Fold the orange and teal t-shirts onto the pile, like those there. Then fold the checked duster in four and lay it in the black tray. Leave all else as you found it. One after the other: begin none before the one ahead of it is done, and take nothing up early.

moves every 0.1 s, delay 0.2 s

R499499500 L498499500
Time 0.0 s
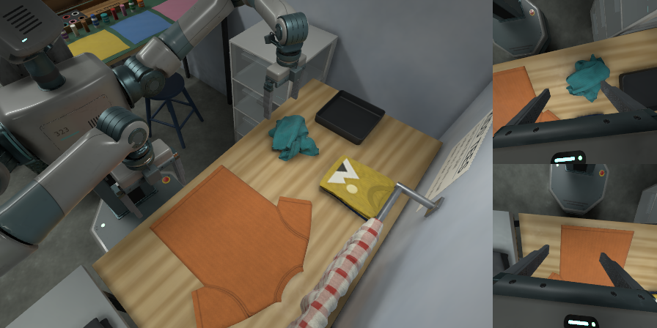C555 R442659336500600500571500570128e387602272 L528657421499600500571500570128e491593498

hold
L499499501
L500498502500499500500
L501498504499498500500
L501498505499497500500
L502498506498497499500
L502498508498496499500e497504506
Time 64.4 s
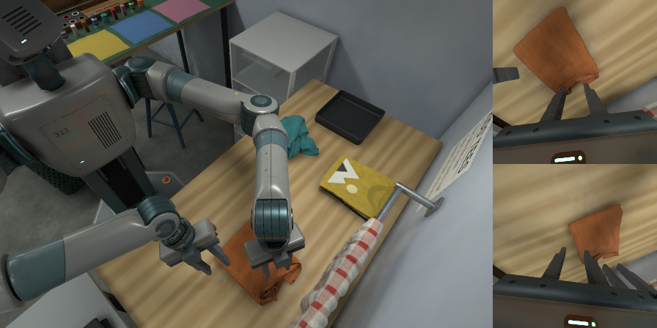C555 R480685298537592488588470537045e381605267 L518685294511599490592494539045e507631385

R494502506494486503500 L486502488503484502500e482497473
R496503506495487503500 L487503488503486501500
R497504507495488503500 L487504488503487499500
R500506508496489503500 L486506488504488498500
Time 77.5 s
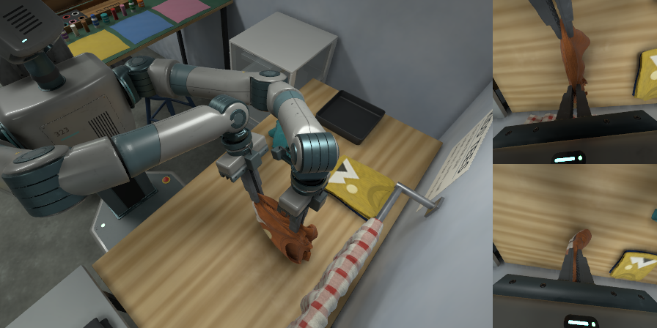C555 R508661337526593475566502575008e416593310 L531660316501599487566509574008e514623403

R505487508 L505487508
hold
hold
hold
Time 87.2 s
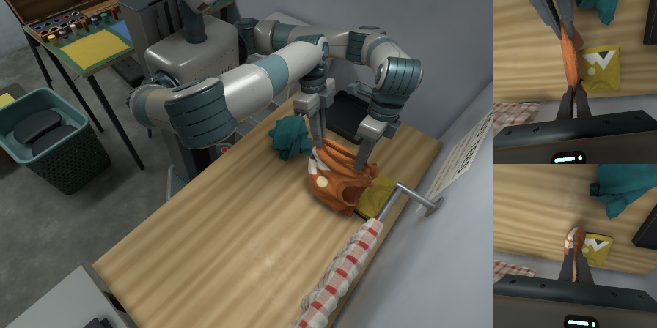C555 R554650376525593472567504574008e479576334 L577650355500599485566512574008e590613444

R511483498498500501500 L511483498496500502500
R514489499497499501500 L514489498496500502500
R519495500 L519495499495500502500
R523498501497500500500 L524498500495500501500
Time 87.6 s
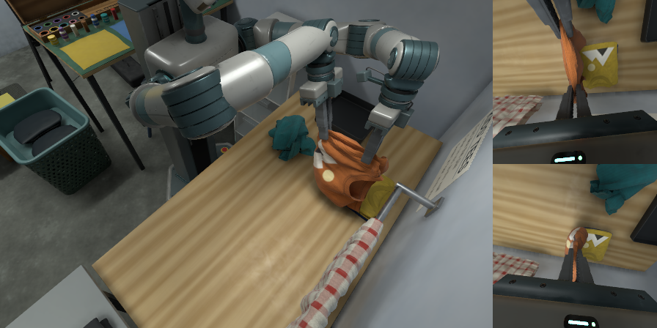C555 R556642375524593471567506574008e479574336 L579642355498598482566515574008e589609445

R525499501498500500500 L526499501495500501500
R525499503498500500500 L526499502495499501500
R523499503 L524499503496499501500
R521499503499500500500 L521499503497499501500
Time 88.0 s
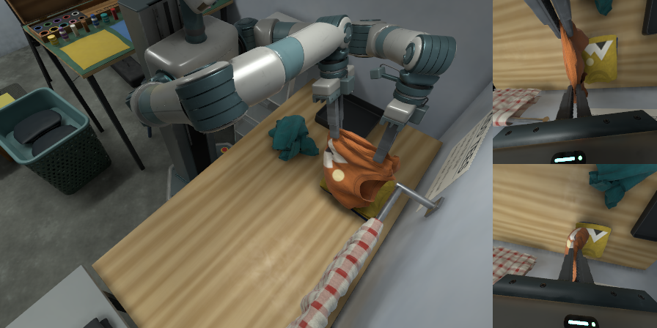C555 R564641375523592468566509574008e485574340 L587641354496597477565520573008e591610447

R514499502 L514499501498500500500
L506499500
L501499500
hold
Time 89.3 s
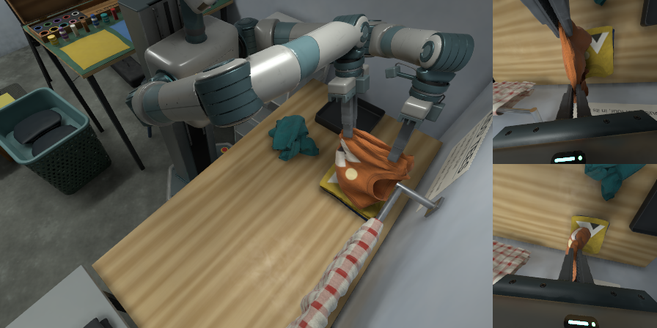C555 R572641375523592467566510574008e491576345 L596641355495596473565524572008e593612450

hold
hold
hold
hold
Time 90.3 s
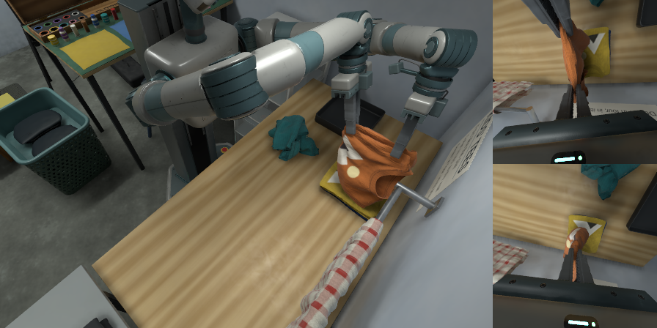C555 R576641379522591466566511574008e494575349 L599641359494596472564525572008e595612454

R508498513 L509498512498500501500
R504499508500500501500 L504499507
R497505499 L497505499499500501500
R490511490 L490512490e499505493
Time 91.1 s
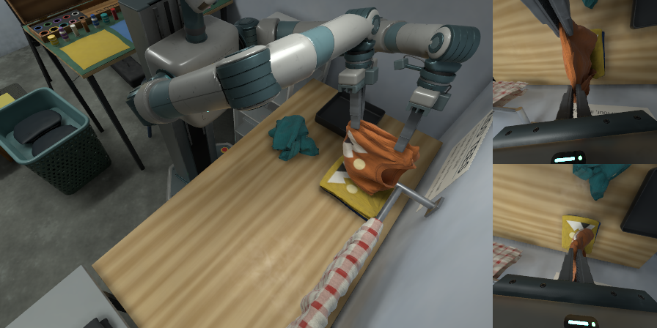C555 R579643384521592466566512574008e499577354 L603643363492595470564528572008e598615459

R482518481 L482517481
R482516482 L483517482499500500500
R484515483499500500500 L484515483
R485514485499500501500 L485514485498500501500
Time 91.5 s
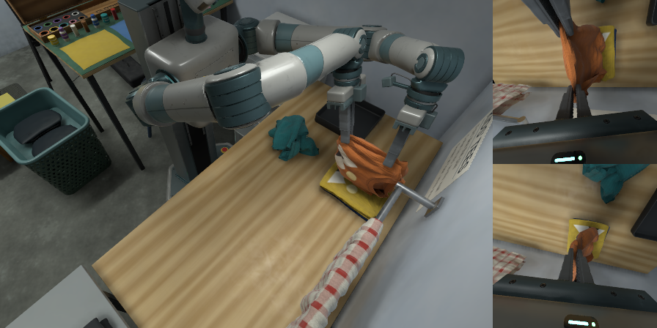C555 R572651377521592466566512574008e494579345 L596650356492595471564527572008e596618454

R487513487 L487513487
R489512489 L489512488498500502500
R490511490 L490511489498500501500
R490510491499500501500 L491509491498500501500
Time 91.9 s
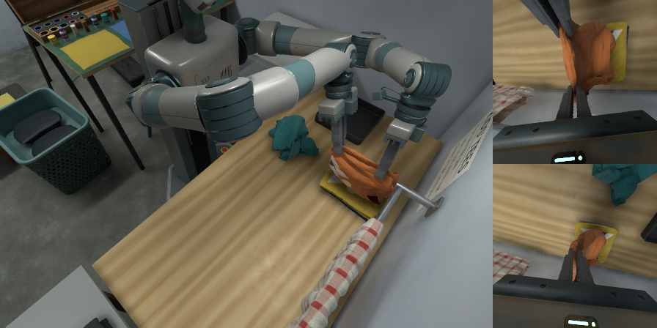C555 R568656371520592466566513574008e490581339 L591656350491595470564529572008e595622450

R492506494 L493506494
hold
R498500500
hold
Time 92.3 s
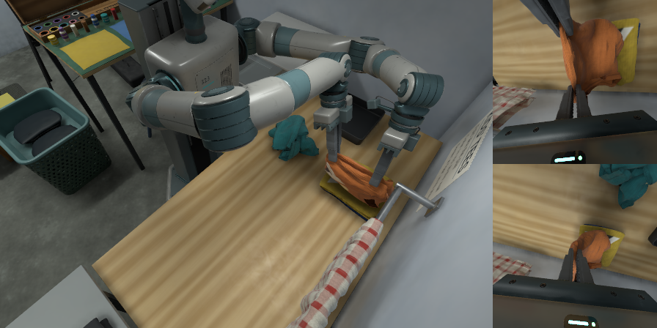C555 R565660368520592465566514574008e489583336 L588660347490594468563531571008e594625448

hold
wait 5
R496501497499500499500e497499498 L496501497498499500500
R492504492497500498500 L492504492496499499500
R488507488496499496500 L488507488494498498500
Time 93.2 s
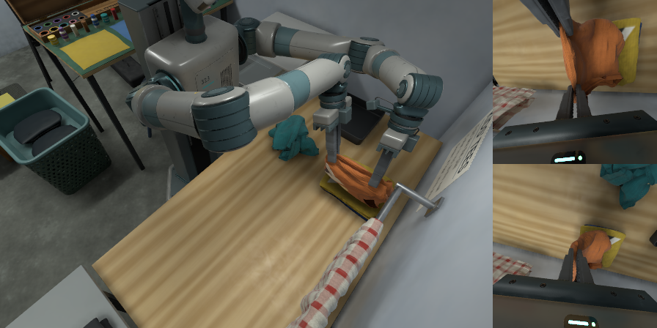C555 R564660367519592465566514574008e489583336 L588660346490594468563531571008e594625448

R486509485495499495500 L486509485493498497500e501509500
R484512483495499495500 L484512483492498497500e501510500
R483514482495499495500 L484515482492498497500
R488515489495499496500 L489516488493498498500
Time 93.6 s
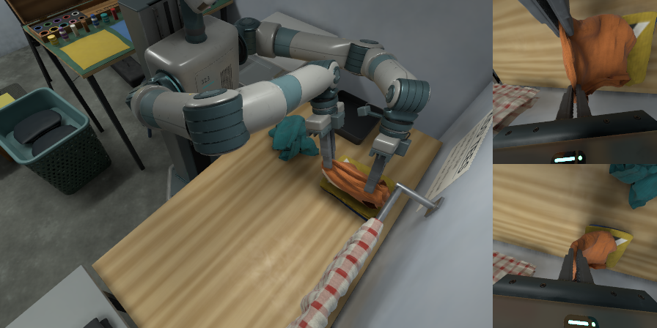C555 R561663363524589461566515574008e485583334 L584663342493592462563534570008e595627448

R495516496 L496516496494498499500
R503515505497500499500 L503514505
R507513510 L507513510498500501500
R506508509499500501500 L506508508499500501500
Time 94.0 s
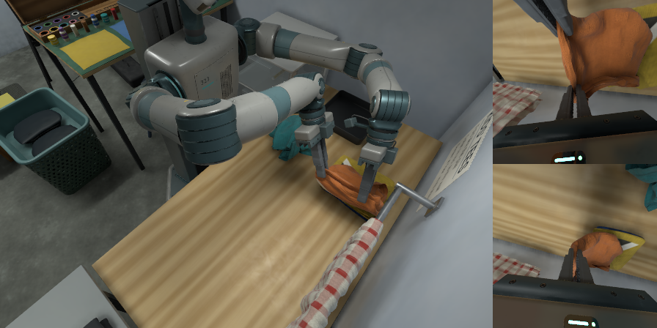C555 R557669359528586457566516574008e483584330 L581668338496589455562538569008e595631449

hold
hold
hold
hold
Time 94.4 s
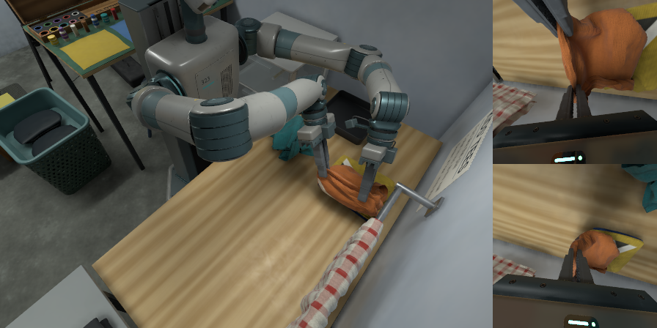C555 R559672362527585455566517573008e487586332 L583672341495589454561539569008e597635453

hold
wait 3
R495497498 L496497497499500500500
R492495494499500499500 L493495493
R488493491 L489493490498500500500
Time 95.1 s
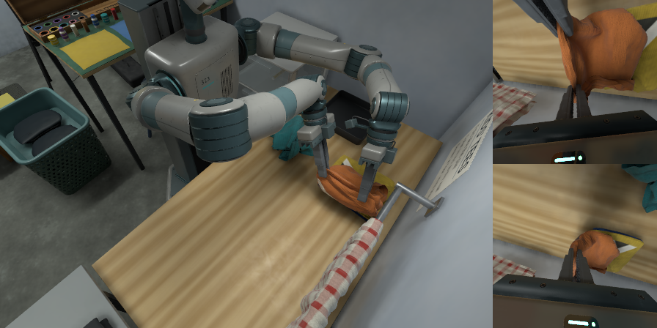C555 R559671362527585456566517573008e487586332 L583671341495589454561539569008e597635453

R487493489 L487493488
R485492487499500499500e483495490 L486493487498499499500
R484492485e481495488 L484493484498499499500
R481492481499500499500e477496486 L481492481497499500500
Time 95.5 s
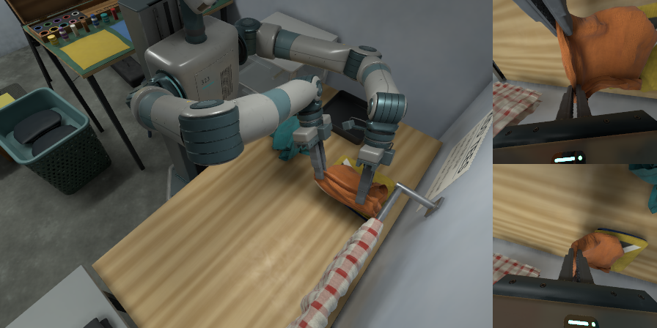C555 R556670358528585455566517573008e483585330 L579670337495588453561540568008e596634450

R480493480499500499500 L480492479497499500500
R485497486 L486497486
R495501496 L496501496498500500500
R507506510500500501500 L508506509499500501500
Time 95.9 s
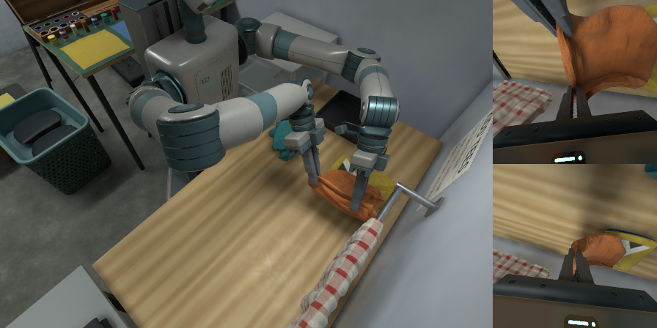C555 R550667352530584454566517573008e475583326 L573667331496587450561542568008e593633445

R515509519 L516509518
R518507523500500502500 L518507522500501502500
R516503521501501502500 L517504521501501502500
R514500518501501502500 L514500518
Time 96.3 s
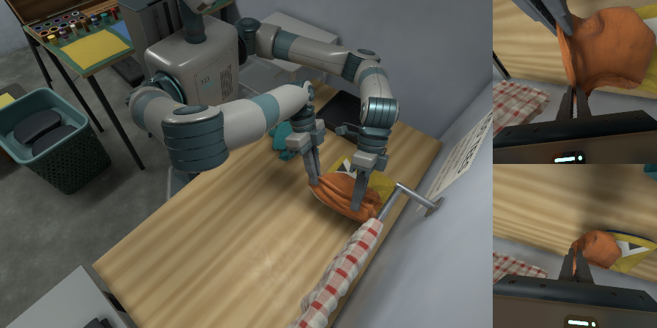C555 R552670354529584454566517573008e477584326 L576670333495586450560542568008e594635446

R511499516501500502500 L512499515501501501500
R510499515 L510499513501501501500
R509499513500500501500 L510499512501501501500
R506499509500500501500 L507499509
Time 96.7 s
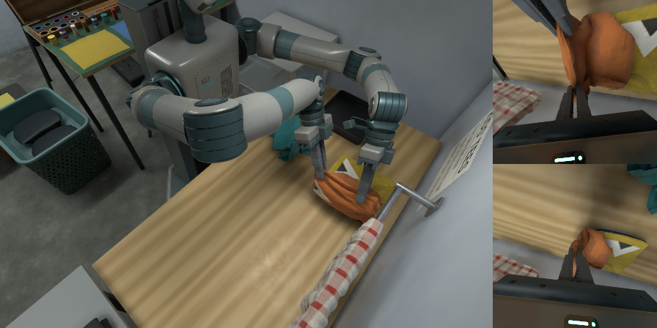C555 R557670360526585455566519573008e485585331 L581670339493587451560543567008e597636452

hold
hold
hold
hold
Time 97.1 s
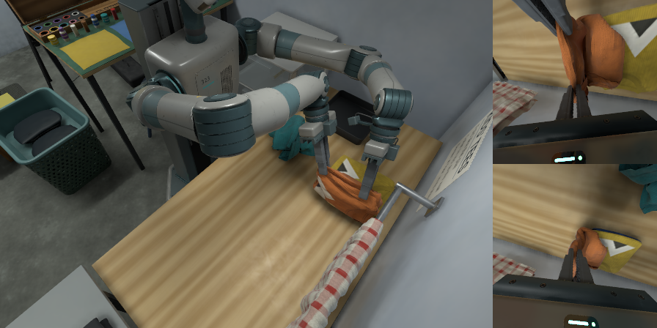C555 R560670363525586455565519573008e488585334 L583670342492587452560543567008e598637455

L499499500
hold
R499499501
R502497504e502502500 L502497503e501497502
R506495508500501501500e508497509 L505495507500500501500
R509493511500501502500 L509493511500500502500
R510492514500501503500 L511493514500501502500
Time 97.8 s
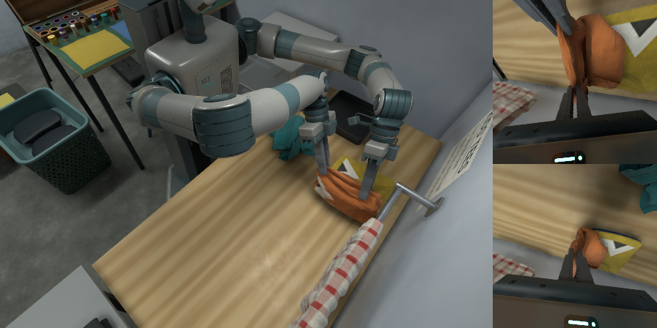C555 R560670363525586455565519573008e489586334 L583670342492587452560543567008e598636455

R511494514500500503500 L512494515499501503500
R512495515500500503500 L512495515499501503500
R514497517500500503500 L514497516499501503500
R515499519500501503500 L514499518499501503500
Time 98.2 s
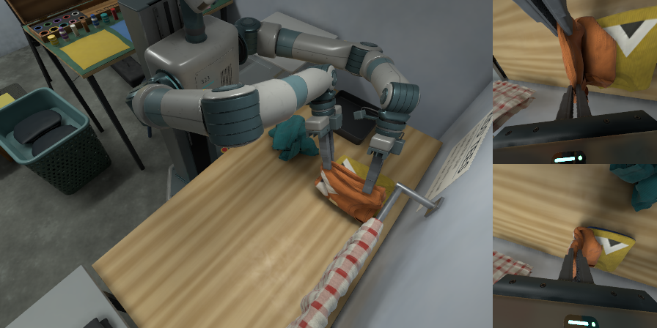C555 R563668367522586455566521573008e493584339 L587668346489587452560544567008e600636459

R516501521500501503500 L517501520499501504500
R517503522500501503500 L517503522498501505500
R518505523500500504500 L518506523498501505500
R518507523499500504500 L518507523498501505500
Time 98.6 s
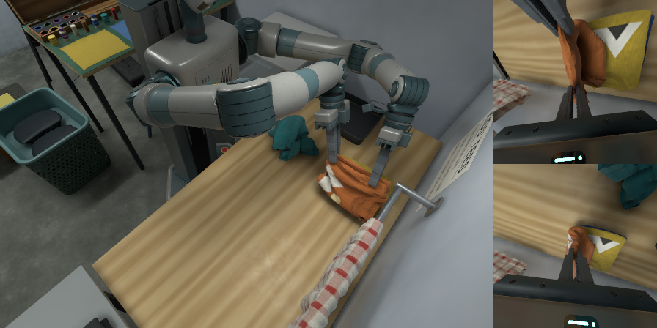C555 R569668373518587455565524572008e499585346 L592668352485586451559547566008e602638465

R518510522499500504500 L518509522497502505500
R517512521499501504500 L518511521497502505500
R516514520498501504500 L516514520497502505500
R515516519498501504500 L515516519497501505500
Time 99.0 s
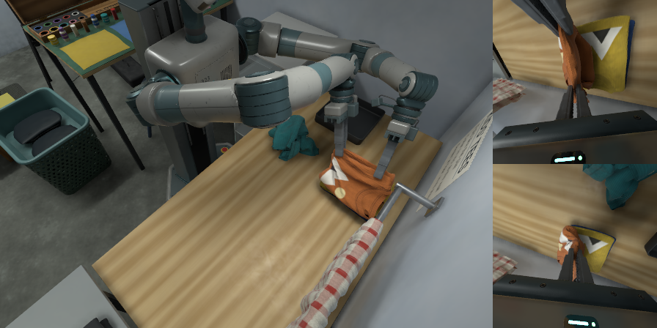C555 R576671381514588454564528572008e508589355 L599671360479584450557552564008e604642474

R513517517498500504500 L513517517497501505500
R511517515498500503500 L512517514497501505500e501513515
R509517512498500503500 L509517511497500504500e500515513
R507516510498500502500 L508517510497500504500e500513512
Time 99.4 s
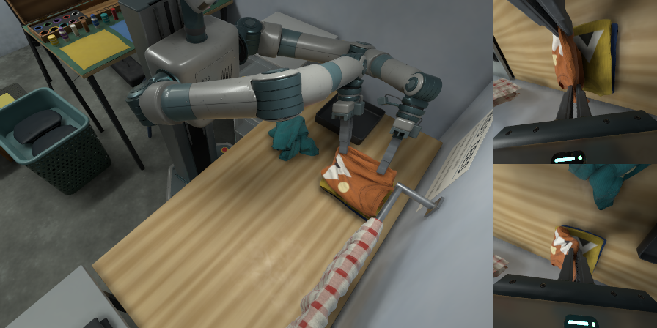C555 R582676388508587452563532570008e516594364 L605676367473580447554558561008e605648481

R505515508498500502500 L505516508496500503500e499516511
R504515507498500501500 L505515507496500503500
R503515505498500501500 L503515505
R503514505 L503513504497500502500
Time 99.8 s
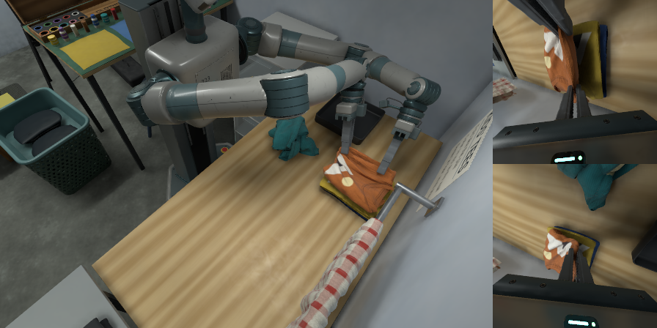C555 R585682391505586450562536569008e520600371 L609682370469577444552563558008e606653486

R501509503 L502509503
L501504502
R499500501500500500500
hold
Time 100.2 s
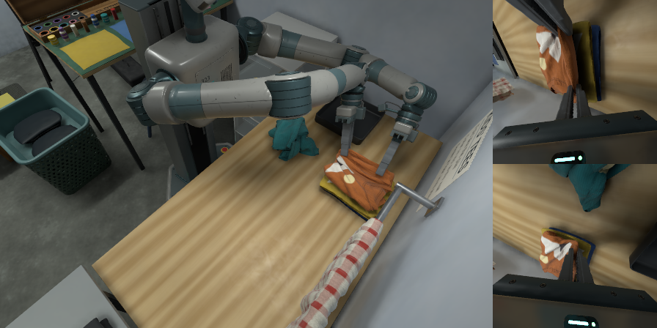C555 R587688393504586448562538569008e523603374 L610688372467574442550566556008e605657489

hold
hold
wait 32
R496492497501500499500 L496492497501500499500
R494485495502500498500 L494484495503500498500
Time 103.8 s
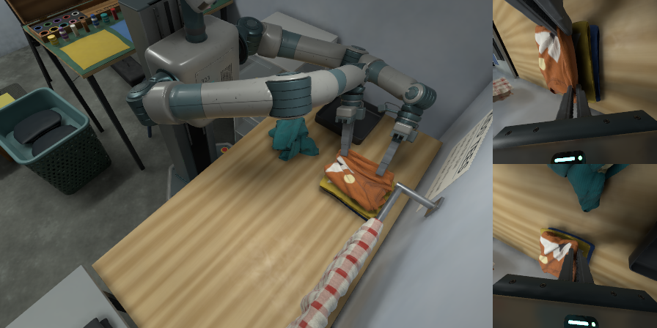C555 R587688393504586448562539569008e523604374 L610688372467574442550566556008e605658490

R492478492503500497500 L492477492504500497500
R491476492503499497500 L491475491505500496500
R490473491503499496500e485480483 L490473491505499495500
R489471491503500496500 L490471491506499495500
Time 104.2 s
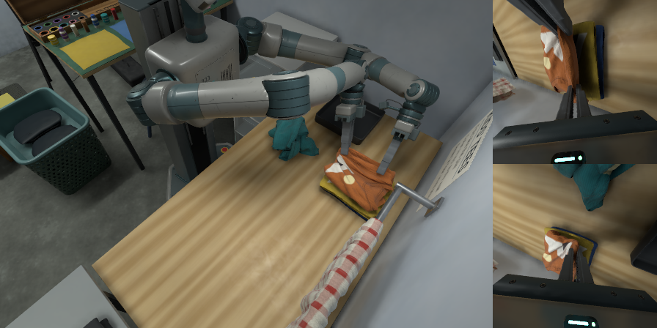C555 R585683392506587450562536570008e521601371 L609683370468577444551563558008e605654487

R488469490504500496500 L488468490506500494500
R487466489505500496500 L486466488507500494500
R485463487505500496500 L485463487507500493500
R483461486504500496500 L484461486508500493500
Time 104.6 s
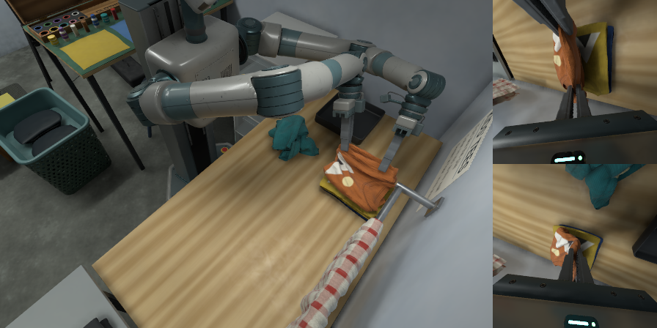C555 R582673389511588454564530571008e515593365 L606673367474582450555556562008e606646481

R481459487504500496500 L482459486508500493500e492458467
R480458487505500496500 L481458486508500493500e489457465
R479458487505500496500 L479457486508500493500
R478460486505501497500 L478459486508500493500
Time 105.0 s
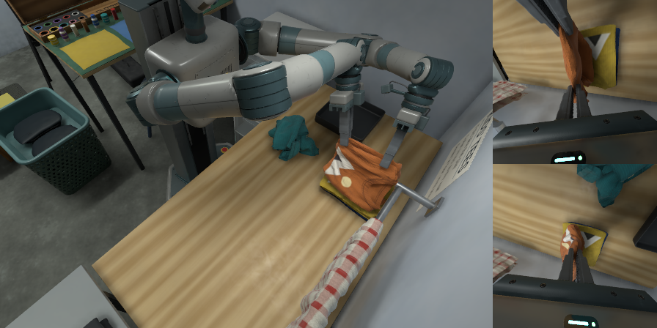C555 R577660384516590459565522573008e506585356 L600660363481589458559545567008e604634471

R477460486505501497500 L477460486508500493500
R476462487505501498500e469483479 L476462487508500494500
R475465488504500498500 L476464489508500495500
R476467490504500499500 L476467490507500495500
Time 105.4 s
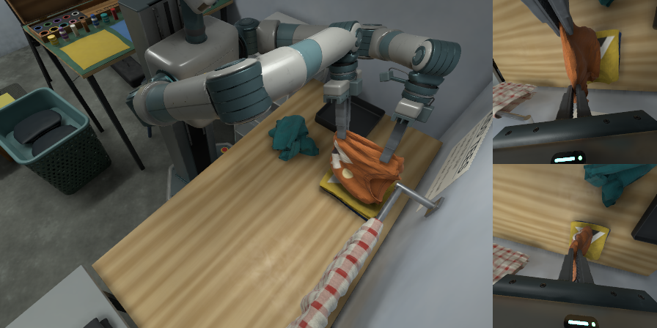C555 R569646379520591464566515574008e495578348 L593646358488594467562533571008e599620459

R476470492504500499500 L477471491506500495500
R478473492503500499500 L477473492506500496500
R479476493503500499500 L479476493506500497500
R480478494503501499500 L480478493505501497500
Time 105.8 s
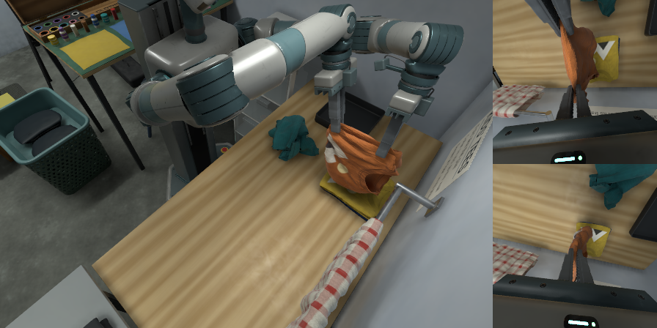C555 R561635376522592469566510574008e484573342 L585635354493597475564524573007e591608449

R481480495 L481480494504501497500e479475483
R482482496502500499500 L483482495504500497500e479473487
R487488497 L488487498e485479492
R493493499501500500500 L494493500501500498500
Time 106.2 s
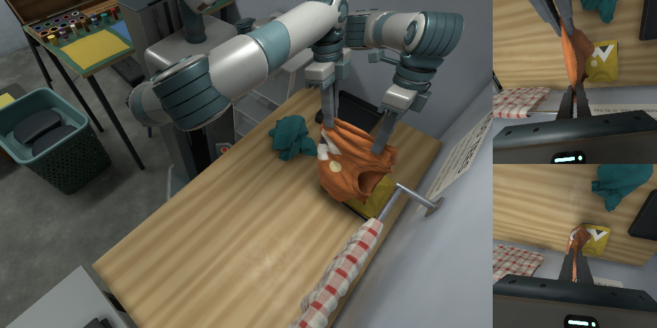C555 R555628373523593471567507574008e476570337 L578628352496598481565517574007e584600442

hold
hold
L500499501500500500500
hold
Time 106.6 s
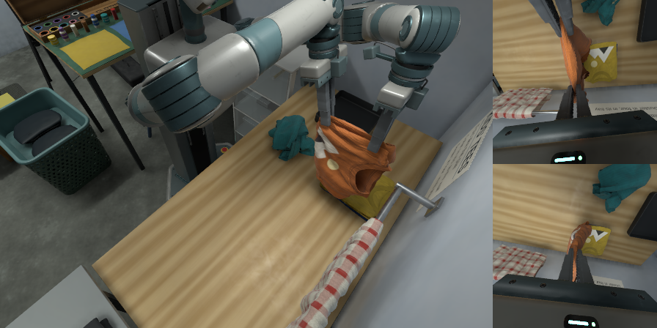C555 R552626373523593472566506575008e473569336 L576626351498598482566514574007e580595441

hold
hold
B496495499
B489486496
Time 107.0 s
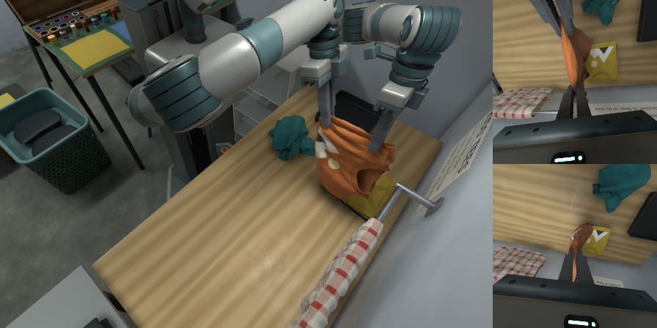C555 R552626373523593472566506574008e473569336 L576626351498598482566515574007e580595441

B480474494
B472464491
B465456489
B462453488
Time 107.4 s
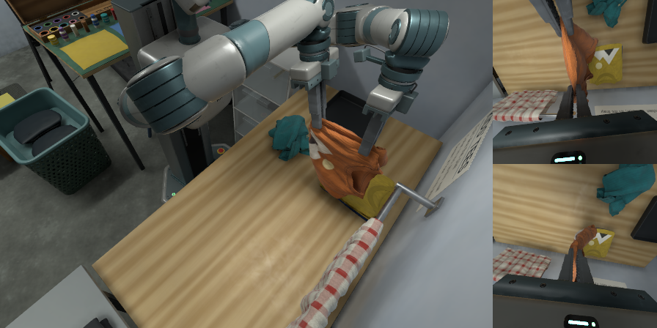C555 R544626370522593472567506574008e465569334 L567626348497598482566515573007e574595438

B463453489
B466457489
B472464491
B479473493
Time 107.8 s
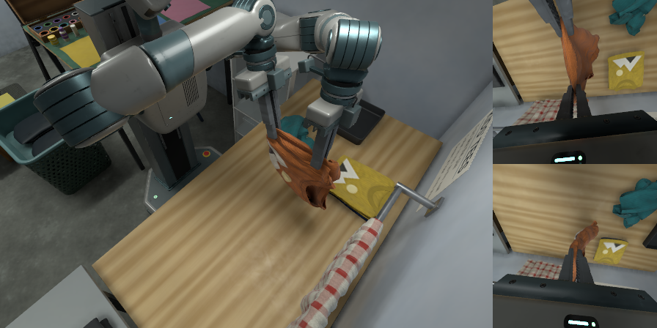C555 R514625360522593471570506571008e437569328 L537625338497598482569514571007e549595428

B488484496
hold
hold
hold
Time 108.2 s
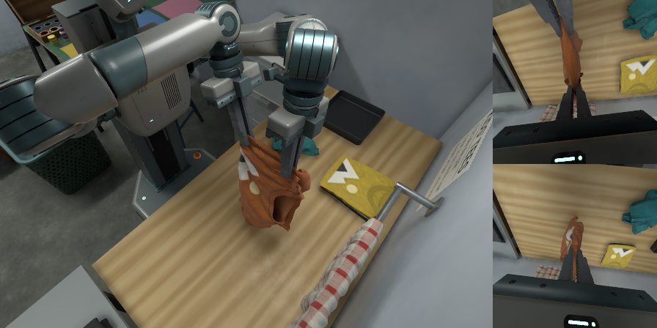C555 R500626356522593471571505570008e420569325 L522625333497598483570514570007e533595422

hold
hold
hold
hold
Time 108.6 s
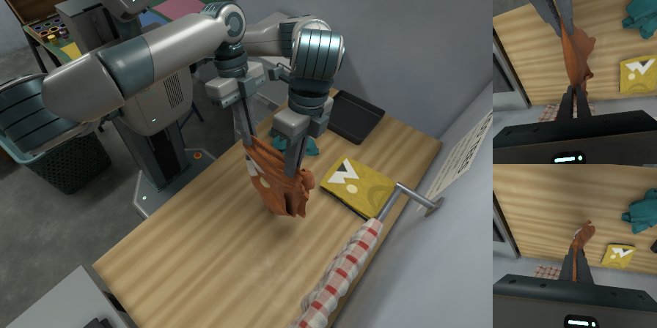C555 R502626357521593471571506570008e420569325 L524626334497598483570515570007e533595423

L501500501
hold
hold
hold
